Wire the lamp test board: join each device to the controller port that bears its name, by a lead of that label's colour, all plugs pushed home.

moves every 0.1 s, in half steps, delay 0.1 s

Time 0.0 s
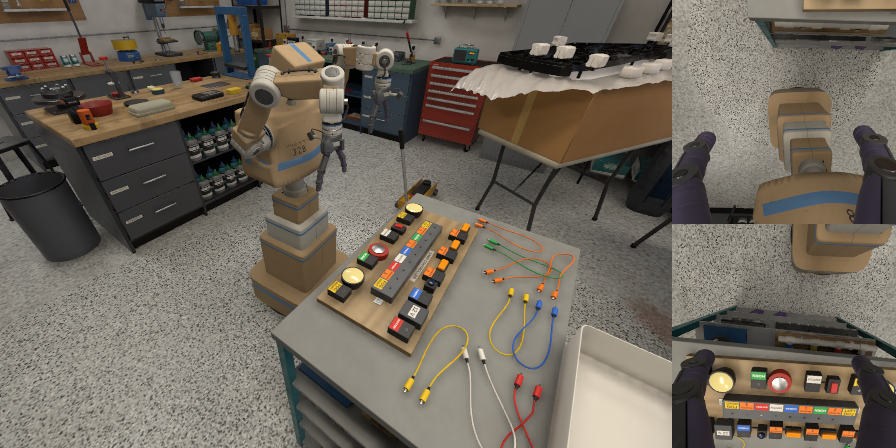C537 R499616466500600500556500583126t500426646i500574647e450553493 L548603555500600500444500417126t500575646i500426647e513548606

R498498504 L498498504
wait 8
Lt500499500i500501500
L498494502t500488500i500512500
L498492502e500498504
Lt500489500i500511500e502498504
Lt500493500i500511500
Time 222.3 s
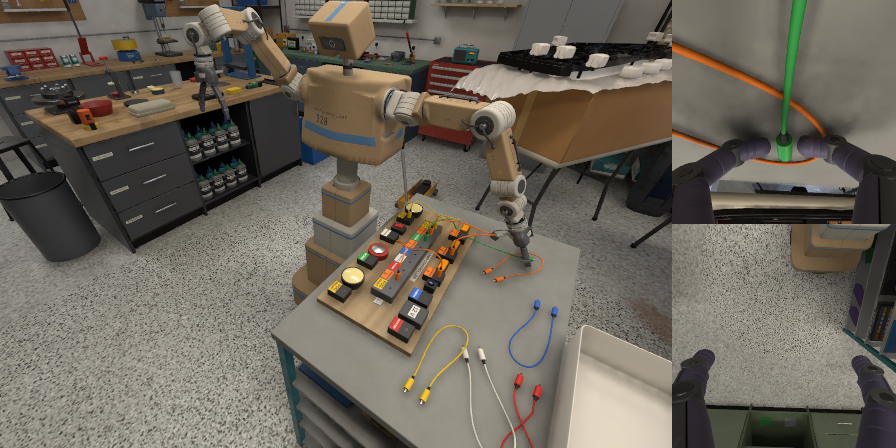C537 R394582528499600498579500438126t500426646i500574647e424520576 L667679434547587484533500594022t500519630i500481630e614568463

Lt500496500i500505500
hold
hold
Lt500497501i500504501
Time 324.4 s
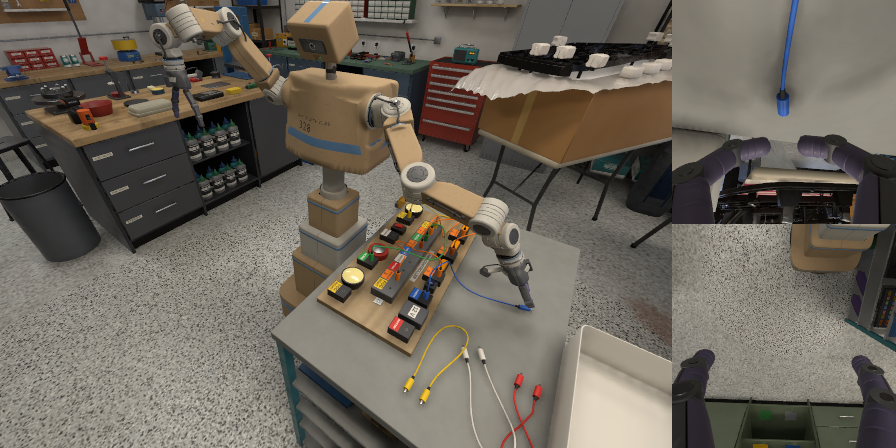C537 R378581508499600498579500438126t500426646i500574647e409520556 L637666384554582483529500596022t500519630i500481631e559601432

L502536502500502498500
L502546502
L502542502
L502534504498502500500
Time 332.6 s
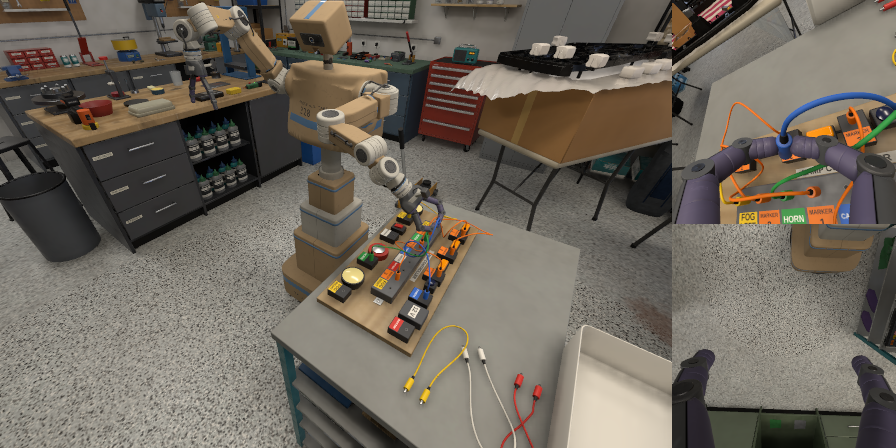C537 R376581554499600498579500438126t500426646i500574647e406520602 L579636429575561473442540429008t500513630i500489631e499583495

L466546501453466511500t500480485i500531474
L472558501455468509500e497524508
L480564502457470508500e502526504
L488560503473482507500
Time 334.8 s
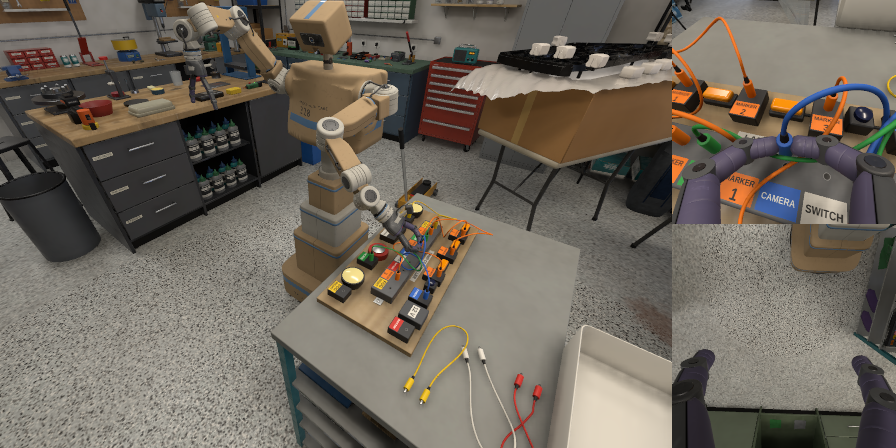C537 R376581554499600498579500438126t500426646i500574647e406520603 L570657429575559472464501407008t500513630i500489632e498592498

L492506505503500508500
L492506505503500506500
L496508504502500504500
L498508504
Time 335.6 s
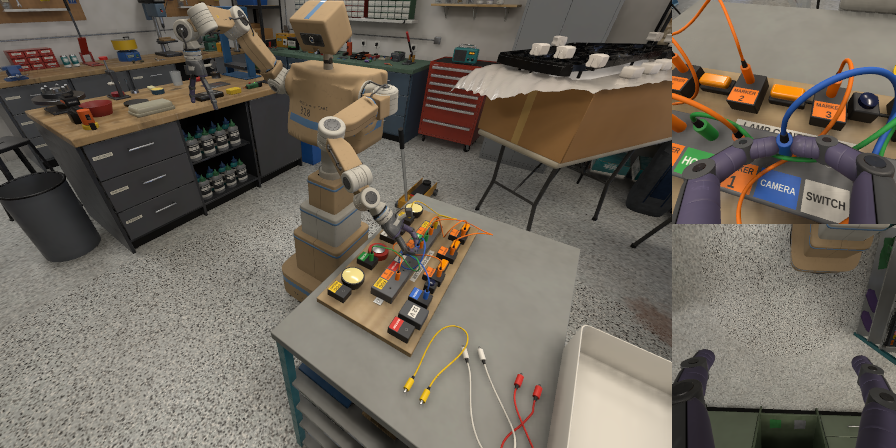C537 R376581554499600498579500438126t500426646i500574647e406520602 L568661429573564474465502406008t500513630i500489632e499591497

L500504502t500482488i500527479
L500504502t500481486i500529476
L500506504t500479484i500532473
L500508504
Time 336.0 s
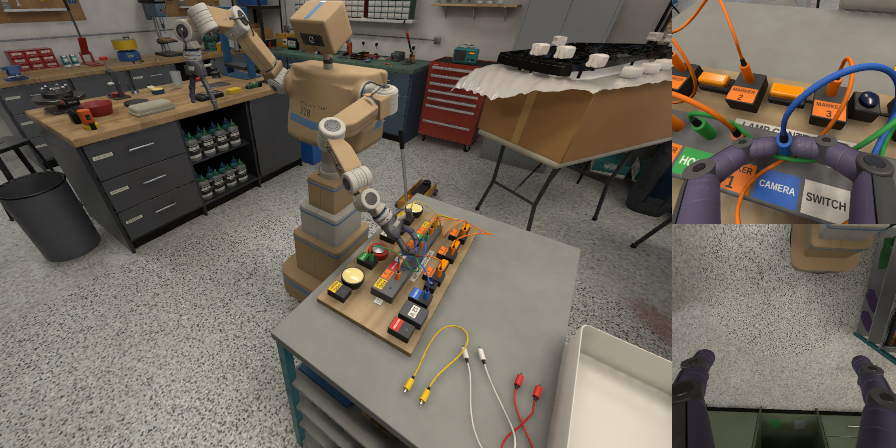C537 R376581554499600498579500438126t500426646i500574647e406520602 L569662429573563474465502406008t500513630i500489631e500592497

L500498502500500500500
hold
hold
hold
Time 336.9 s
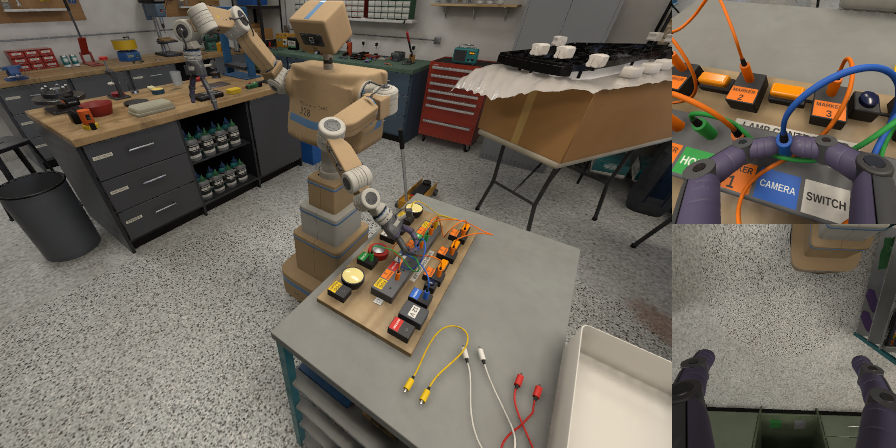C537 R376581554499600498579500438126t500426646i500574647e406520602 L568661429572564474465501406008t500513630i500489632e499591497

L500480502t500483489i500526481
Lt500487492i500522486
L502492502t500489494i500518489
Lt500489493
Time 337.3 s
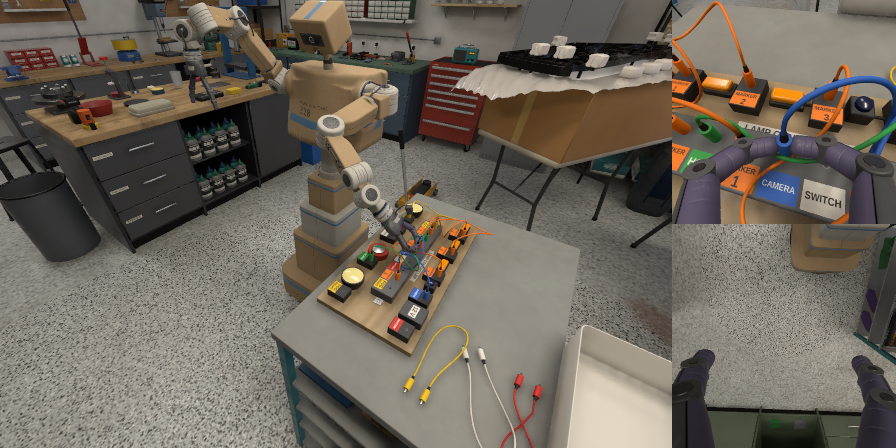C537 R376581554499600498579500438126t500426646i500574647e406520603 L568659429572564474465502406008t500513631i500489632e499590497

hold
L502496502
L514490499
L524486496502500498500
L520490498
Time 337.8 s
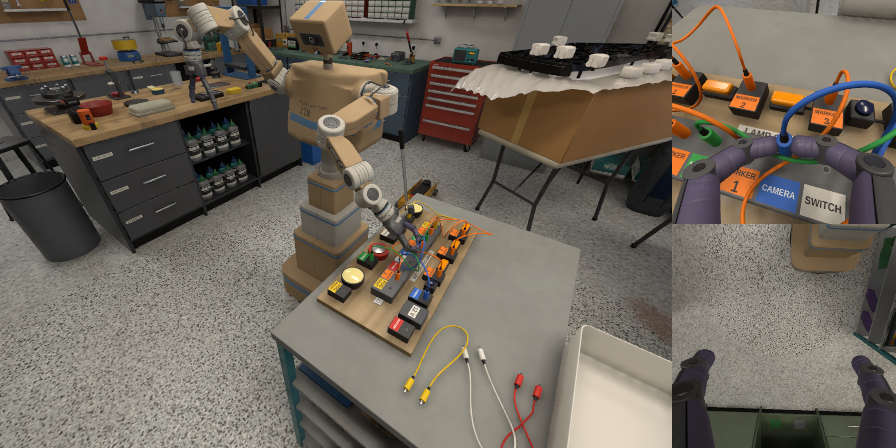C537 R376581554499600498579500438126t500426646i500574647e406520603 L570657429573564474465502406008t500513630i500489632e499589497

L508496501
hold
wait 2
L496500504
L492502505498500500500
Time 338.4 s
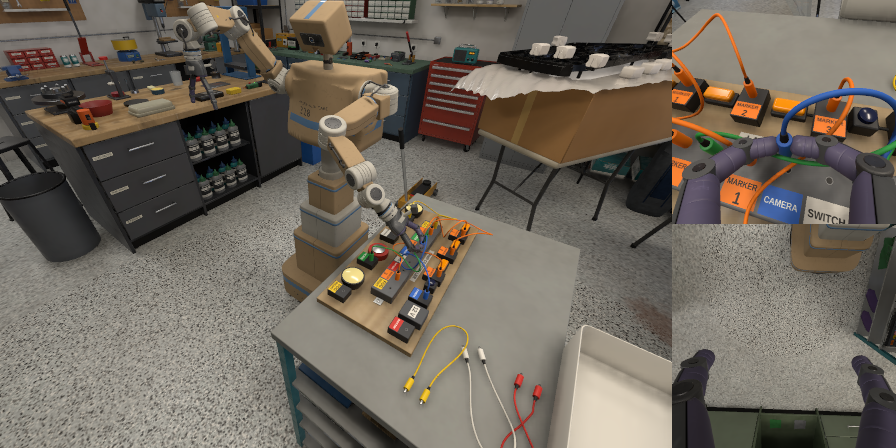C537 R376581554499600498579500438126t500426646i500574647e406520603 L572657428573563474465503406008t500513630i500489632e500589495

L490504505
L490504505498500500500
L490504505498502500500
L491504507
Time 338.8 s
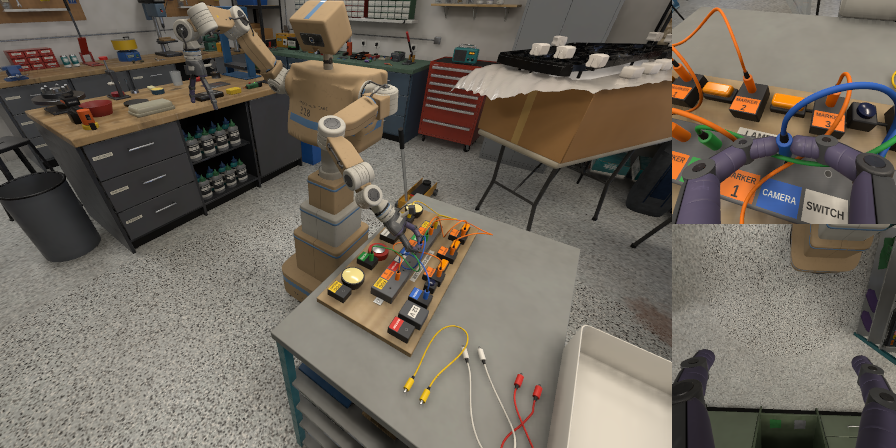C537 R376581554499600498579500438126t500426646i500574647e406520603 L570658429573563474465502406008t500513630i500489632e499590496

L493504507498500500500
L494506505
L498508502
L500506502
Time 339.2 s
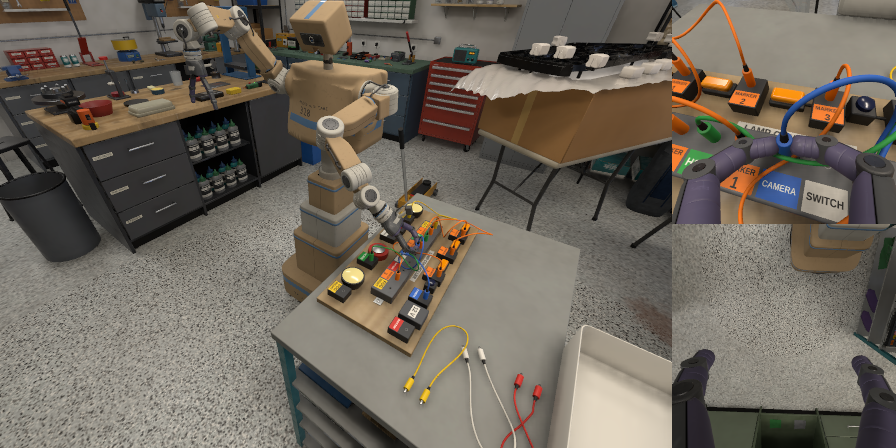C537 R376581554499600498579500438126t500426646i500574647e406520602 L568660430573563473464501407008t500513630i500489632e498591498

L500504502
L500504500t500487492i500521486
L500504500t500485490i500524483
L500504502t500483488i500526480
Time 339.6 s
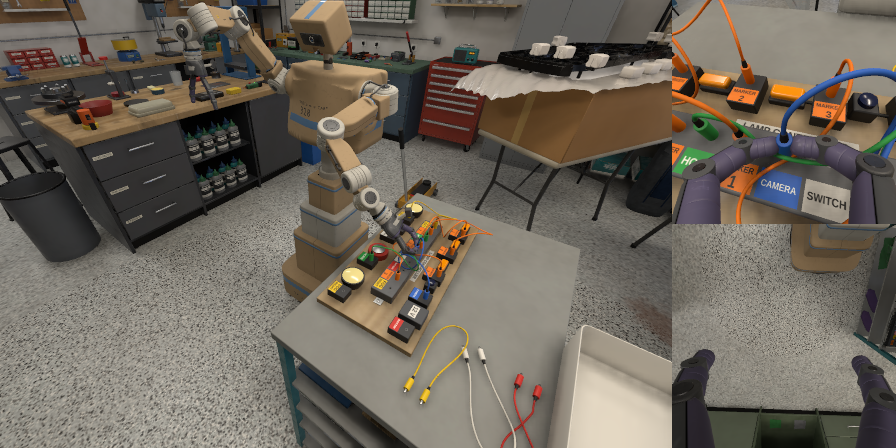C537 R376581554499600498579500438126t500426646i500574647e406520602 L568661430573563473464501407008t500513630i500489632e499592498

L500504502t500481486i500529477
L500506502t500480485i500531474
L500508502t500479484i500532473
L500498502
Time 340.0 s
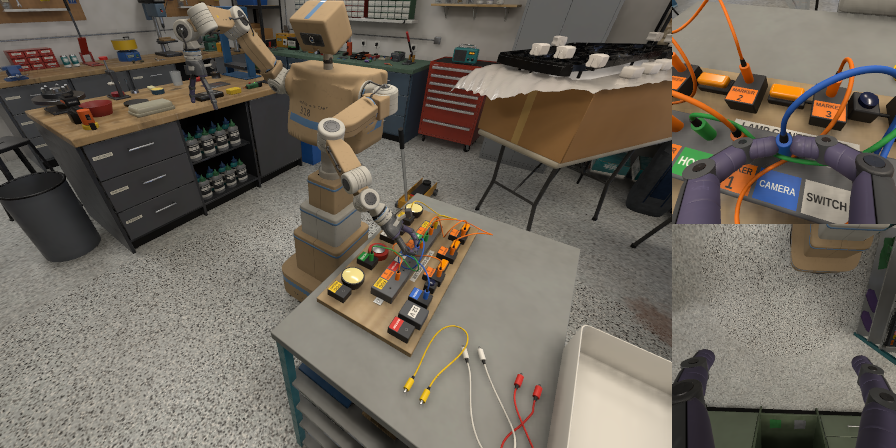C537 R376581554499600498579500438126t500426646i500574647e406520602 L569662429573562473464501407008t500513630i500489632e499592497

hold
hold
hold
hold
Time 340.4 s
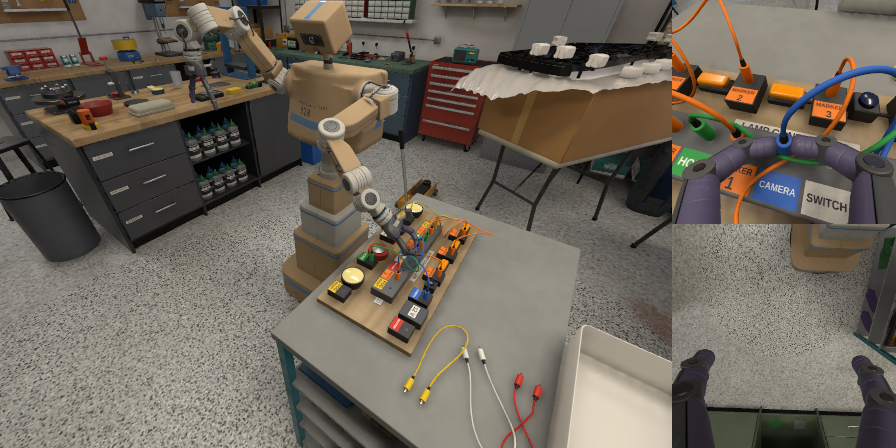C537 R376581554499600498579500438126t500426646i500574647e406520602 L569662429573563473464501407008t500513630i500489632e499592497

hold
L498492502
L498484502
L498480504
L500480504t500480485i500531475
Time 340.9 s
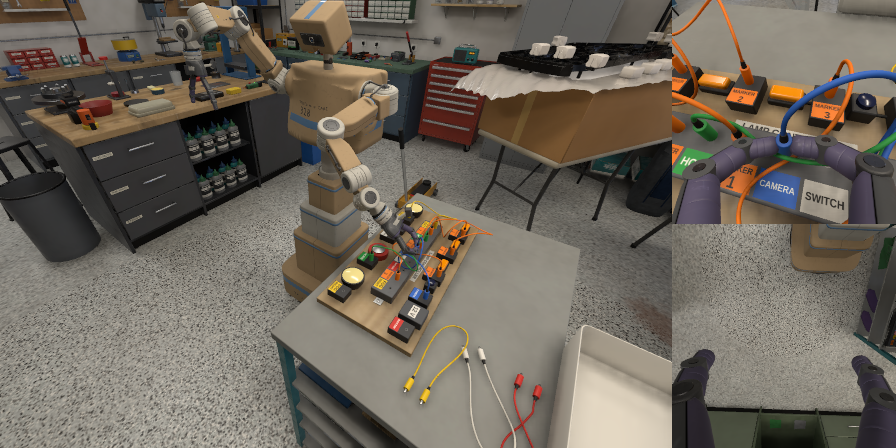C537 R376581554499600498579500438126t500426646i500574647e406520602 L568660429573563473464501407008t500513631i500489632e499592498

L502486504t500483488i500527480
L502492502t500487491i500522485
Lt500489493i500518489
hold
L504498502
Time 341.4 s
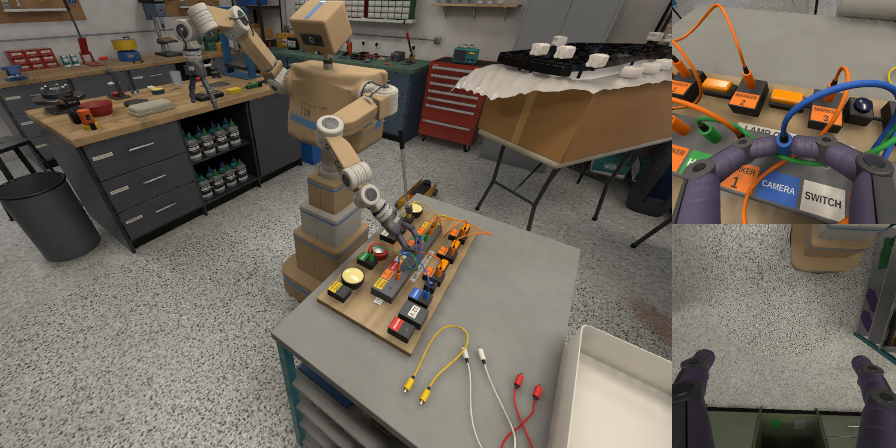C537 R376581554499600498579500438126t500426646i500574647e406520603 L568658429573563473464501407008t500513631i500489632e498590498

L516496496502500504500
L527496493507500505500
L523496494507500505500
hold
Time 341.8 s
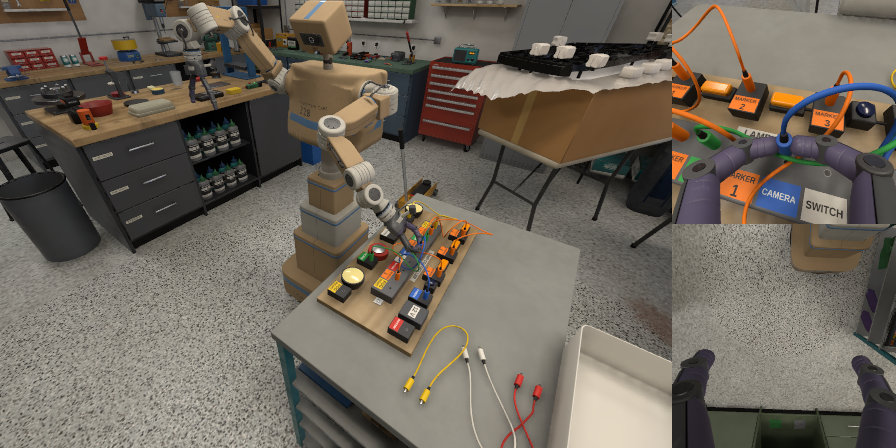C537 R376581554499600498579500438126t500426646i500574647e406520603 L572658428571565475464503407008t500513631i500489632e501589494

hold
L500496504
hold
hold
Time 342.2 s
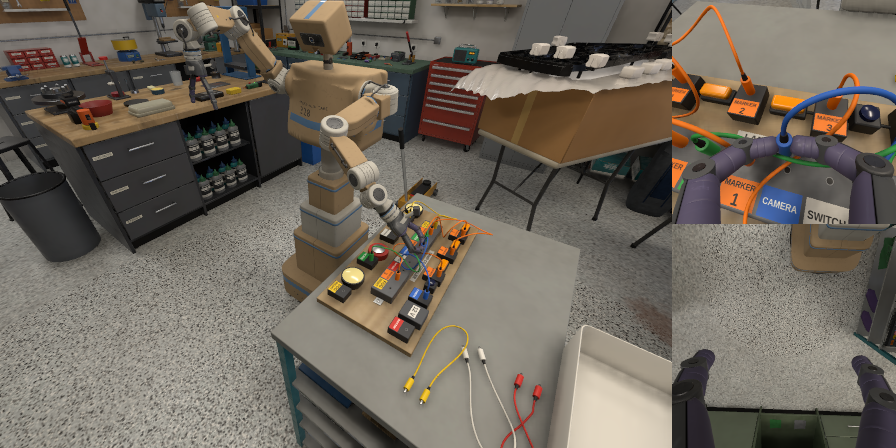C537 R376581554499600498579500438126t500426646i500574647e406520603 L572658428571566475464503407008t500513631i500489632e501589494

L500498504
L496500504
L493502507
L491504507498500500500
L491504507
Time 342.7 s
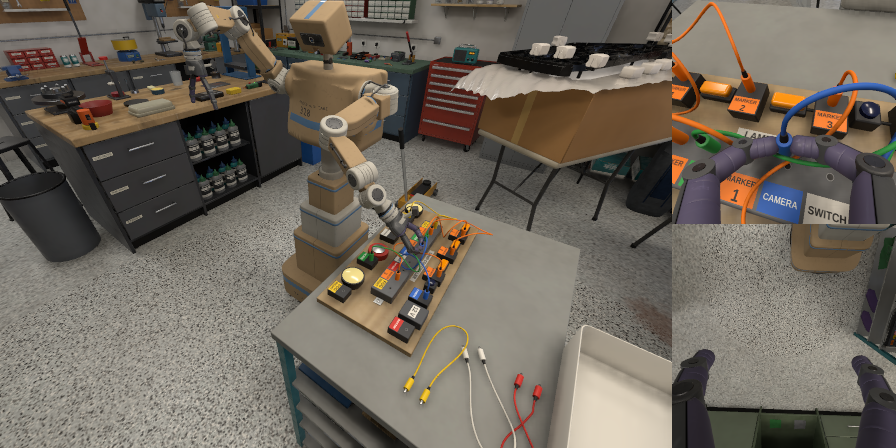C537 R376581554499600498579500438126t500426646i500574647e406520603 L571659429571566475464503407008t500513631i500489632e501589495

L491504507
L490504505
L492504505
L494506505498500500500
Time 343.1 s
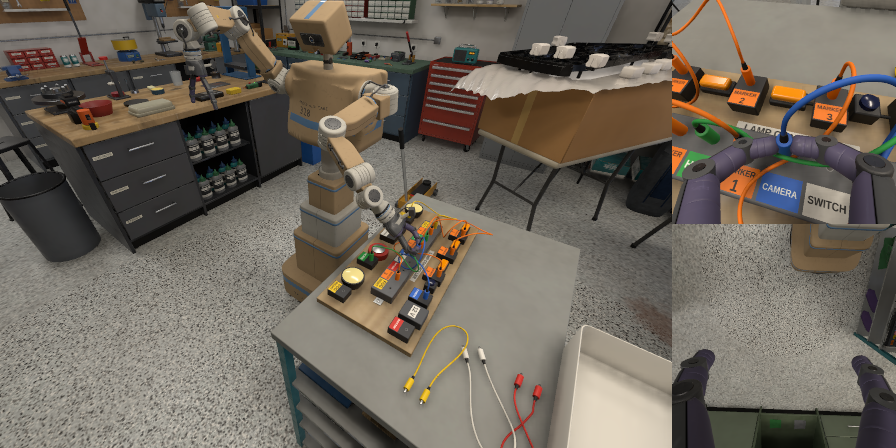C537 R376581554499600498579500438126t500426646i500574647e406520603 L569660429571566475464502407008t500513631i500489632e500590496

L498508504
L500508502t500488492i500520487
L500506502t500486491i500523485
L500506502t500484489i500525482
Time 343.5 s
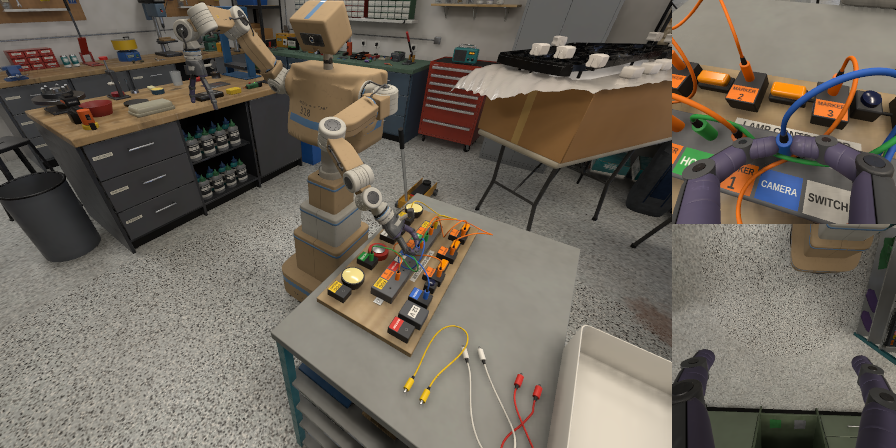C537 R376581554499600498579500438126t500426646i500574647e406520602 L569662429571565474464501407008t500513631i500489632e500591496

L500506504t500482487i500528479
L500508504t500480486i500530476
Lt500479484i500532473
L500496502
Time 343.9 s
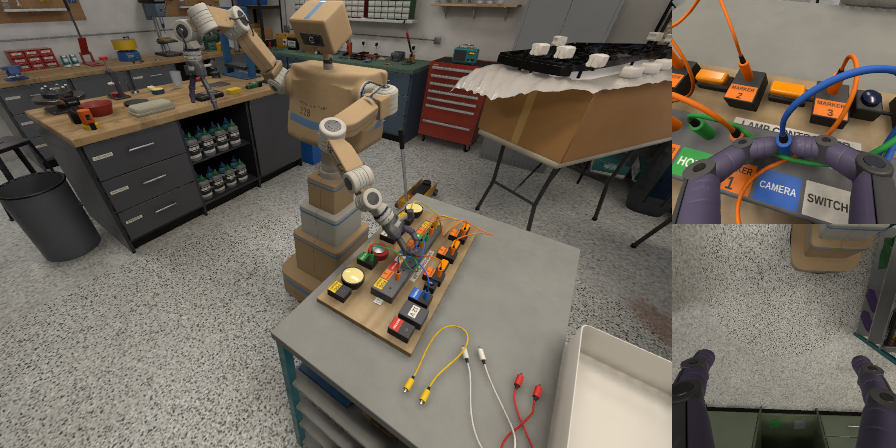C537 R376581554499600498579500438126t500426646i500574647e406520602 L569663429571565474465501407008t500513631i500489632e500592496

hold
hold
hold
hold
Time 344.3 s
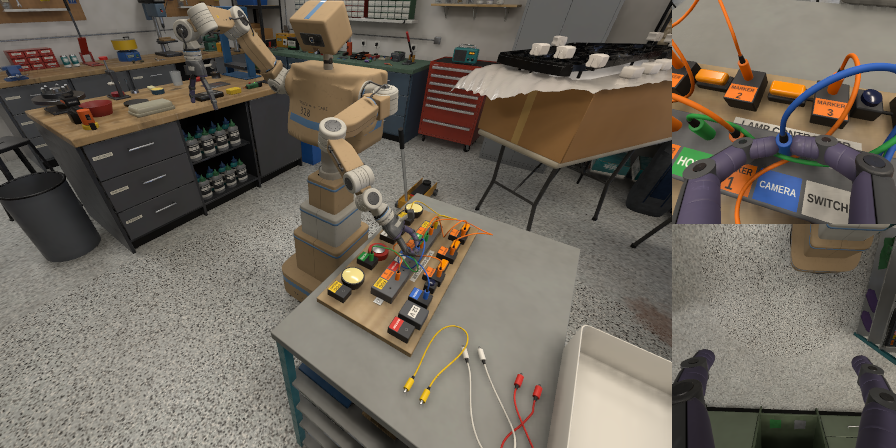C537 R376581554499600498579500438126t500426646i500574647e406520602 L569662429571566474464502407008t500513631i500489632e500591496

hold
L498498504t500481486i500529477
L498500504t500484490i500524483
L500502504t500488492i500519487
L502504504t500487491i500521486
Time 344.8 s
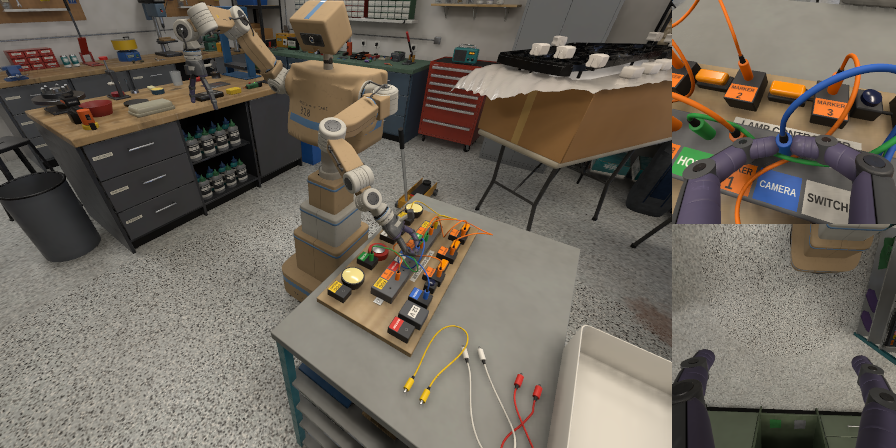C537 R376581554499600498579500438126t500426646i500574647e406520603 L569662429571565474464501407008t500513631i500489632e500592496

L502506504t500485490i500524483
L498506504t500483488i500526480
L498508504t500481486i500529477
L500508504t500479484i500531474
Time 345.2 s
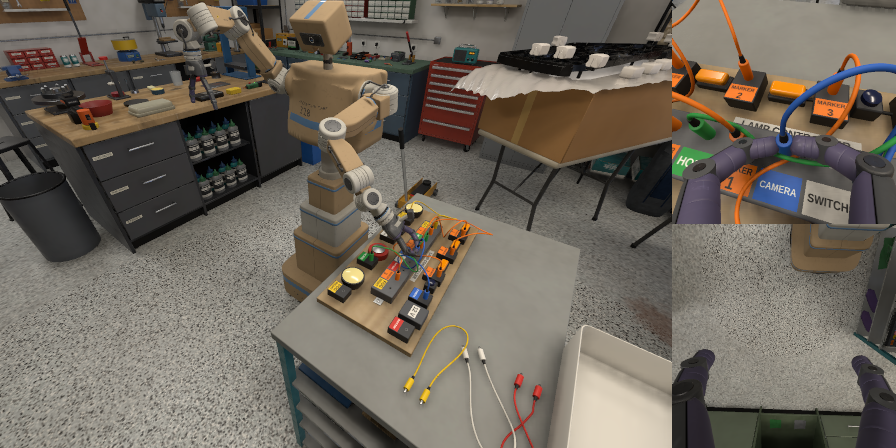C537 R376581554499600498579500438126t500426646i500574647e406520602 L569663429571565474465501407008t500513631i500489632e500592496

L502498502500500500500t500478484i500532473
hold
hold
hold
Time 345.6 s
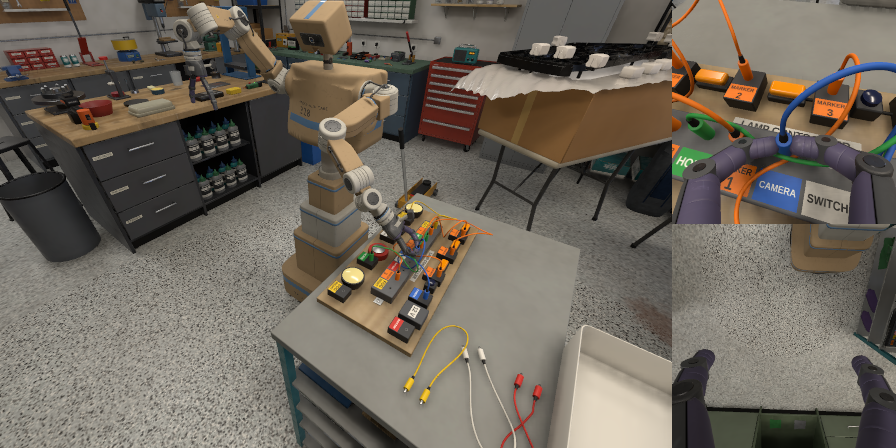C537 R376581554499600498579500438126t500426646i500574647e406520602 L569663429571565474464501407008t500513631i500489632e500592496

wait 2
L502494502t500480485i500530475
L502490502t500483488i500526481
L502486502t500487491i500521486
L502484502
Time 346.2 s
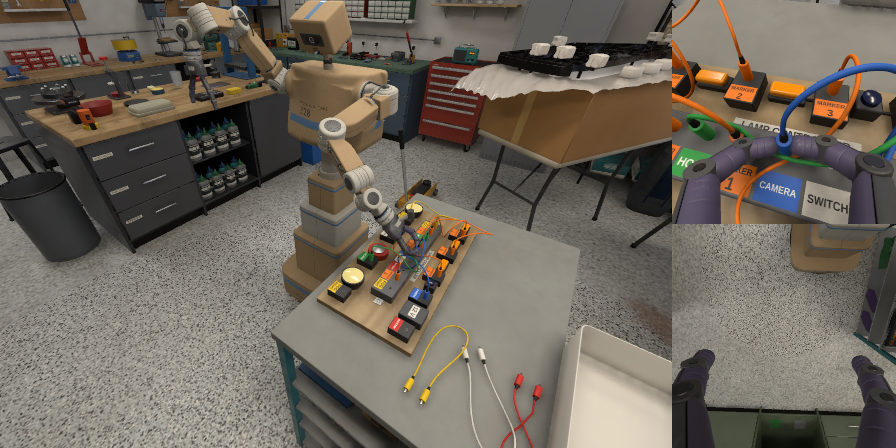C537 R376581554499600498579500438126t500426646i500574647e406520603 L569662429571565474465501406008t500513631i500489632e500591496

L500490502498500496500t500487492
L502494502495500490500t500489493i500518489
L504496504495500486500
L504496504495500486500
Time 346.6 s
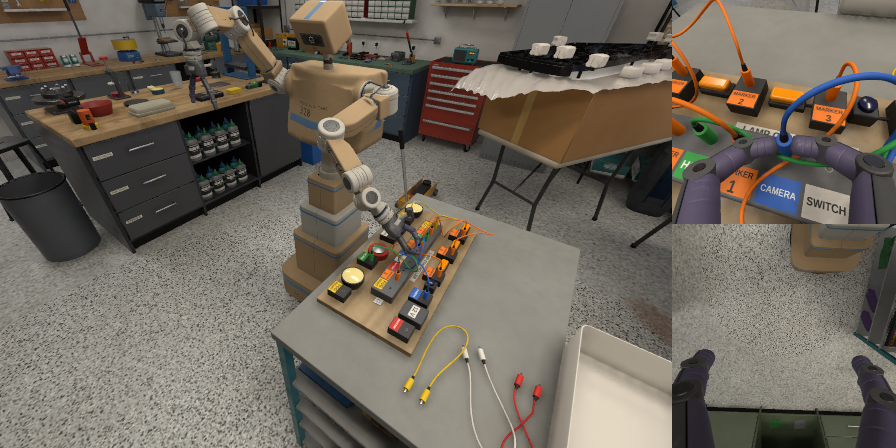C537 R376581554499600498579500438126t500426646i500574647e406520603 L569660429574562472464501407008t500513631i500489632e499592497

hold
L502498502498500496500
hold
hold
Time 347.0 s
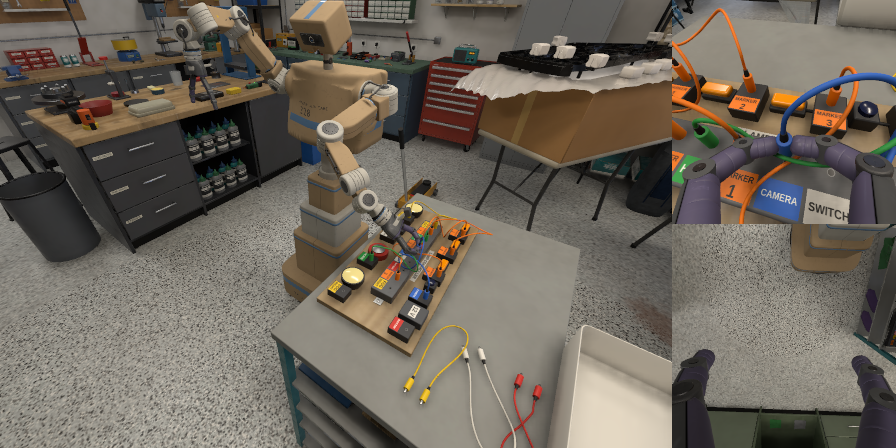C537 R376581554499600498579500438126t500426646i500574647e406520603 L570660429577557471465501406008t500513631i500489632e498595499

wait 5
L502498502
hold
L500498504
L496498504
L494498503
L492498503
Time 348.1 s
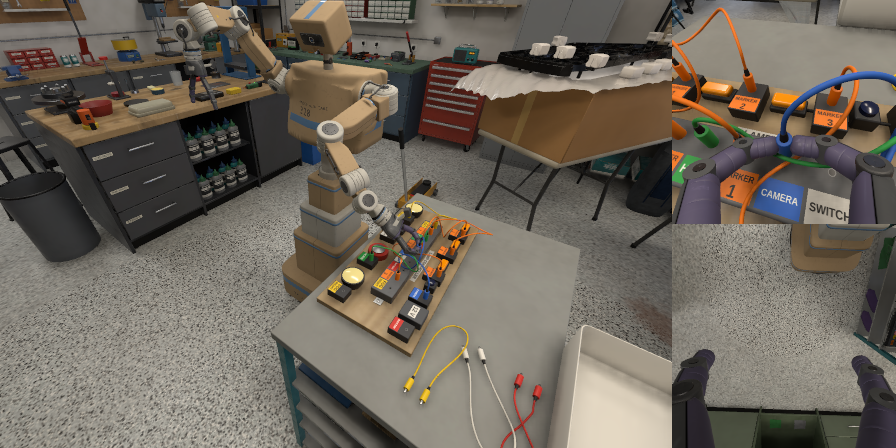C537 R376581554499600498579500438126t500426646i500574647e406520603 L570661429577557471465501406008t500513631i500489632e498595499

L494498503
L496500502
hold
L500502502
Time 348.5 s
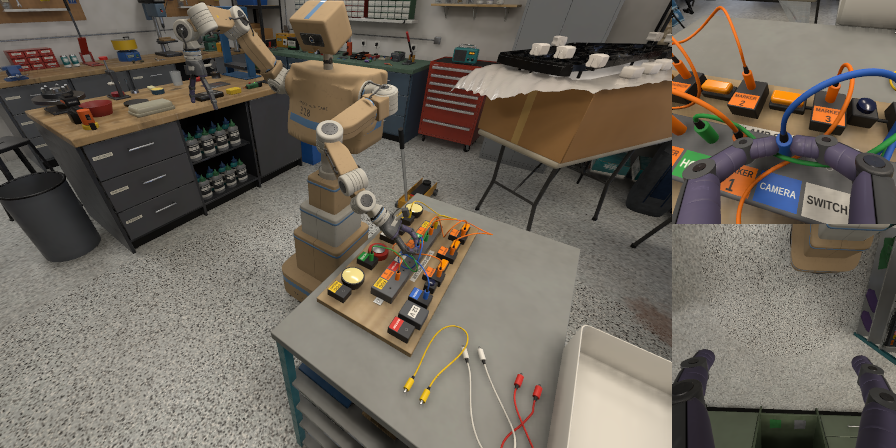C537 R376581554499600498579500438126t500426646i500574647e406520603 L568661429577557471465501406008t500513631i500489632e498595499

L500502502
L500504502
L500504502t500488492i500520487
L500504502t500486490i500523484
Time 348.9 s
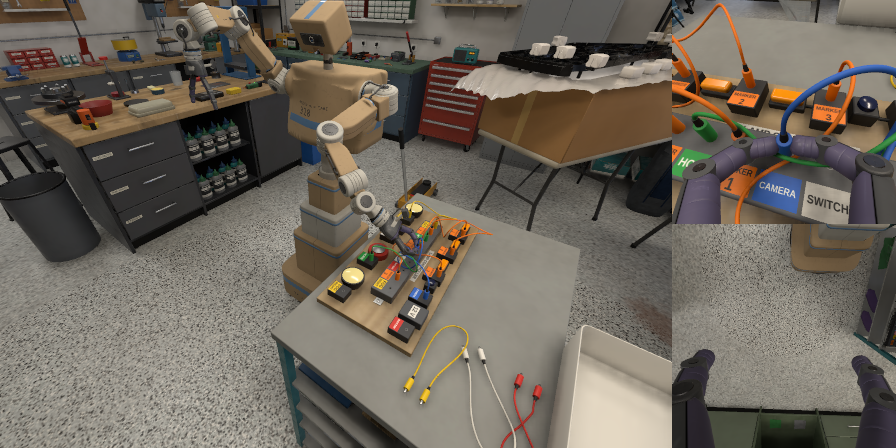C537 R376581554499600498579500438126t500426646i500574647e406520602 L569662429577557471465501406008t500513631i500489632e498596499

L500506502t500484489i500525482
L500508502t500482487i500528479
L500508502t500480486i500530476
L502496502t500479484i500532473
